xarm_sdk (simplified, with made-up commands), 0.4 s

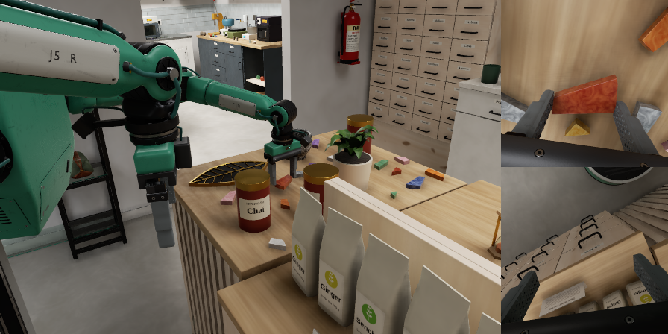R 393 -311 289, 0 0 -100, 0 100 0, 110. L 703 261 41, 0 1 -100, -91 -43 0, 70. Base. Camera 450 -820 581, 13 90 -41, 99 -16 -5
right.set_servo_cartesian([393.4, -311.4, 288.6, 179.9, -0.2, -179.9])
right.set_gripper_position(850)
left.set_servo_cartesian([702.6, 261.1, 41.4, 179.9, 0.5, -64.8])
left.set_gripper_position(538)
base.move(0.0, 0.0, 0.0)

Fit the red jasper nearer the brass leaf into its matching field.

right.set_servo_cartesian([392.5, -311.1, 288.8, 179.9, -0.1, -180.0])
left.set_servo_cartesian([644.3, 326.3, 66.3, 179.3, 0.2, -98.9])
left.set_gripper_position(462)
